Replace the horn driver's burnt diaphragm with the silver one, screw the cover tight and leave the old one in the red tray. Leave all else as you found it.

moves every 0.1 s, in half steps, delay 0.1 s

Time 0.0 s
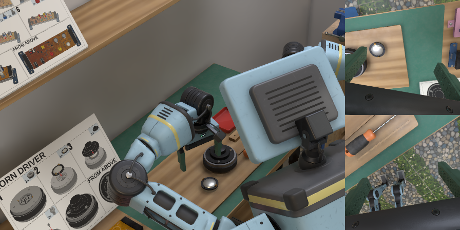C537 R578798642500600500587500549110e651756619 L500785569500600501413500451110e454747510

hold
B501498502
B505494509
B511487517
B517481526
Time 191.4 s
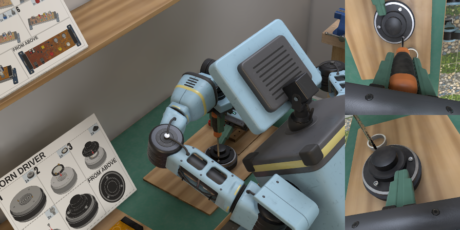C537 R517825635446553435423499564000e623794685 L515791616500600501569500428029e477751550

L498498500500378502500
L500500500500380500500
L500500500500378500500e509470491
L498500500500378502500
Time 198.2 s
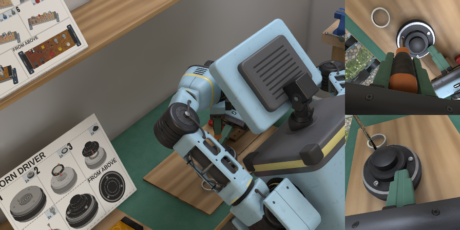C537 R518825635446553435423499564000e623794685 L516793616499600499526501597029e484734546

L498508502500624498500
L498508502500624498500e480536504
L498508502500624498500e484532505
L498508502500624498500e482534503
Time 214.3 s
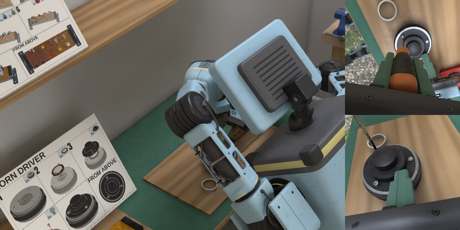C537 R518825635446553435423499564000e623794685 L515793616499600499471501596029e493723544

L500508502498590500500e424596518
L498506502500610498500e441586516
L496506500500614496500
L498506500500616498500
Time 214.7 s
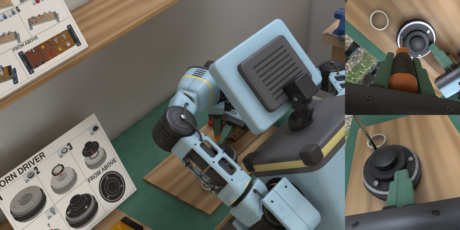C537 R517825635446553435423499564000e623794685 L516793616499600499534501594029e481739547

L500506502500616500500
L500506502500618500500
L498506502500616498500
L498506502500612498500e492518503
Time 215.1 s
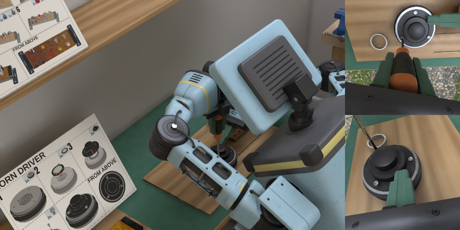C537 R518825635446553435423499564000e623794685 L516793616499600500593501536029e478746549

L498506502500606500500
L500506502500610500500e496514504
L498506502500614500500
L498506502500616500500
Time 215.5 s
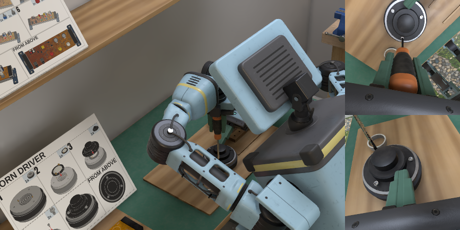C537 R518825635446553435423499564000e623794685 L516793616500600500591500459029e477749549

L498506502500616500500
L498506502500582500500
L498506502502536500500
hold
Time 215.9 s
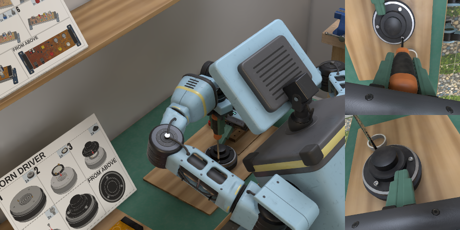C537 R518825635446553435423499564000e623794685 L515793616501600500548500412029e476753550

hold
L500506504500494502500
L500504504500486502500
L498502502502488500500
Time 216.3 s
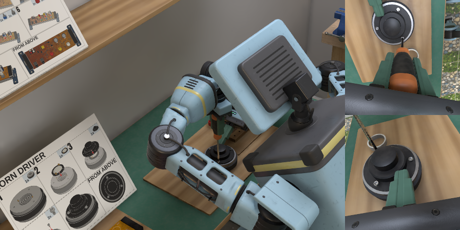C537 R518825635446553435423499564000e623794685 L516793616500600500550500414029e476753551

L498498502
L498486502
L500476502500494502500
L506482500500460502500e510472497
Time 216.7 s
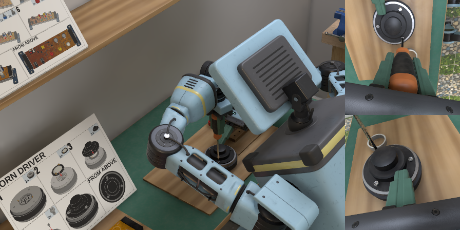C537 R517825635446553435423500564000e623794685 L515791616501600501554500416029e477751550

L514494499500424500500e512468497
L524500500500406500500
L534502505500404500500
L541500515500404502500
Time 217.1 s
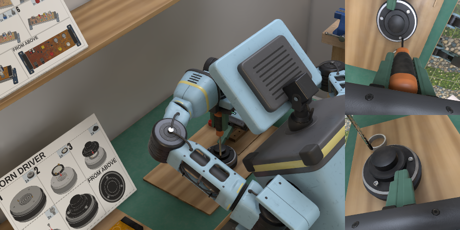C537 R517825635446553435423499564000e623794685 L519790616500600501590501456029e480745551

L540500525500402500500
L533500537500402500500
L521500544500404500500e544474529
L509500545500404502500
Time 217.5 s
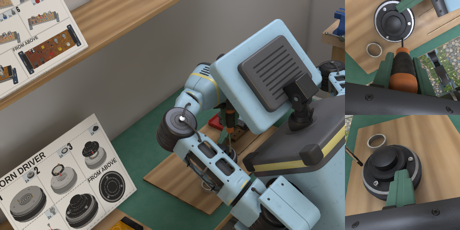C537 R517825635446553435423499564000e623794685 L527790622499600500596501526029e489740557

L501500540502404502500
L496500530502402500500
L493500519502402500500e515494509
L495502510500402500500e508498505
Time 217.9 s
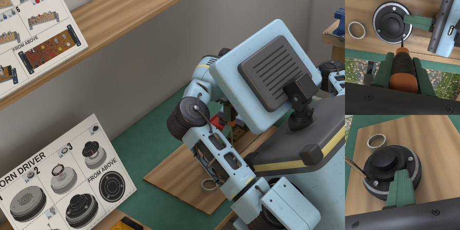C537 R517825635446553435423499564000e623794685 L528790629499600500555501583029e494737560

L498504504500404500500e504498502
L498504502500404502500e500502502
L500506500500410502500
L500504500500442500500
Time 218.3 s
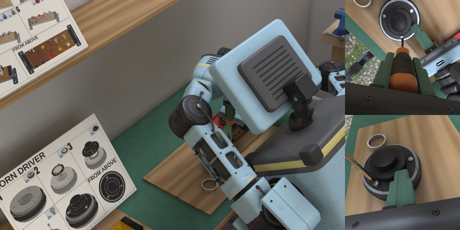C537 R517825635446553435423499564000e623794685 L527791630499600499488501599029e495737561

hold
hold
L498500502500500500500
L498502502
L500510500
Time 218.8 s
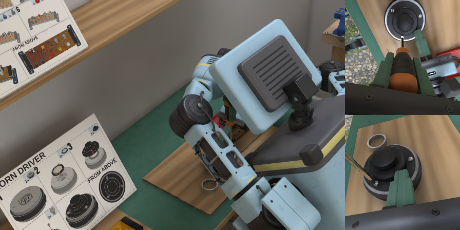C537 R517825635446553435423500564000e623794685 L527791630499600499471500596029e495736560

L500518498498508500500
L498514500498548500500
L498508500500594498500
L498508502500618498500
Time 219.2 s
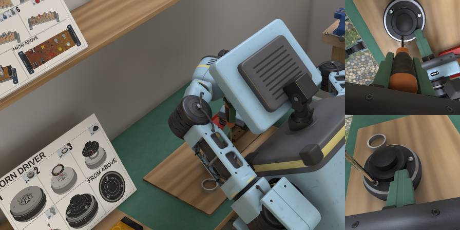C537 R518825635446553435423499564000e623794685 L527793630499600499494501600029e493739561

L498508502498622498500
L500508502498624500500
L500508502500622500500
L498508500500622498500
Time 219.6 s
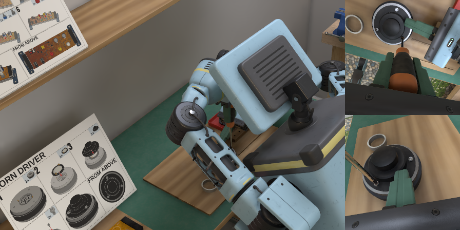C537 R518825635446553435423499564000e623794685 L527793630499600500574501568029e491745563

L498508502500624498500
L498508502500622500500
L500508502500624500500e494522506
L498508502500624498500e494518504
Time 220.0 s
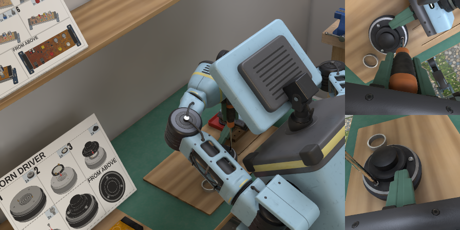C537 R518825635446553435423499564000e623794685 L527793630499600501599501485029e489751564

L498508502500624498500
L498508502500622498500
L500508502500622500500
L500508502500622500500
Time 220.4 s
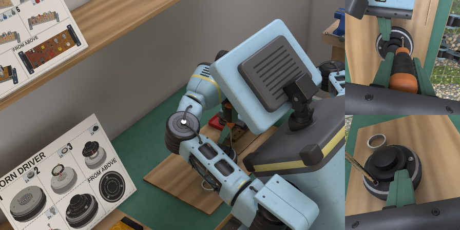C537 R518825635446553435423499564000e623794685 L527793630501600500550500413029e488755565

L500508502500624498500
L498508502500622498500
L500508502500622498500
L500508502500622498500
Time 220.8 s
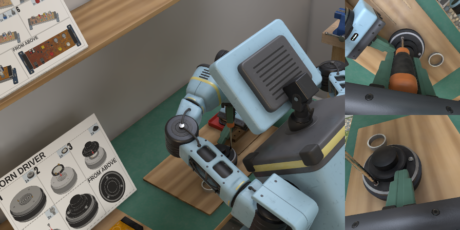C537 R518825635446553435423499564000e623794685 L527793629501600500464500407029e488759566

L500508502500624498500
L498508502500624498500
L498508502500614498500
L500508502500574498500
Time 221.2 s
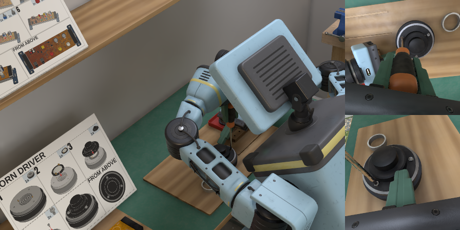C537 R518825635446553435423499564000e623794685 L527793629501600499405500470029e488762568

hold
L500508502500506500500
hold
hold
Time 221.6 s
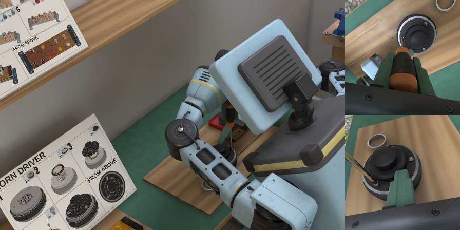C537 R518825635446553435423499564000e623794685 L527793629500600499400500492029e488762568

L500500502e500484496
L500492502500492500500e502474494
L500490502500450500500
L500494502500406500500
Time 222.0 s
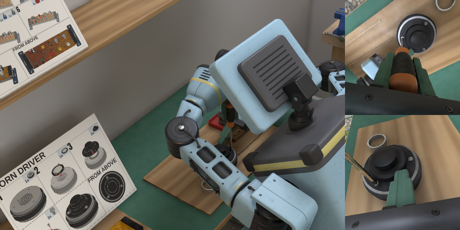C537 R517825635446553435423499564000e623794685 L527792630500600498401500485029e488758567

L498498502500384500500
L498500500500380500500
L498500500500378502500
L500500502500380502500
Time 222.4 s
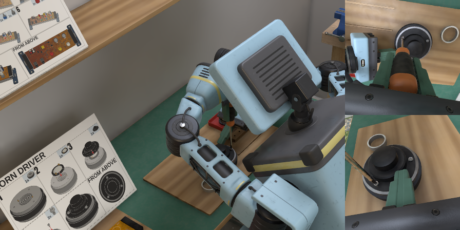C537 R517825635446553435423499564000e623794685 L527791630501600499446500416029e488756566

L500500502500380500500e499476488
L498500502502378500500
L500498500502378500500
L500500500500378500500
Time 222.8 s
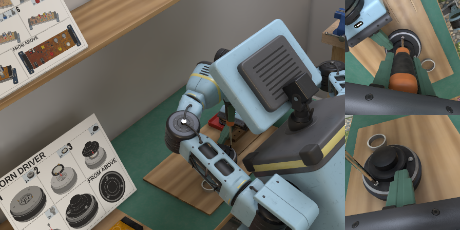C537 R517825635446553435423499564000e623794685 L527791630501600501531501405029e488751564

L498500502500378500500
L498500502500378502500
L500500500500380502500
L500500502500380500500e511472493
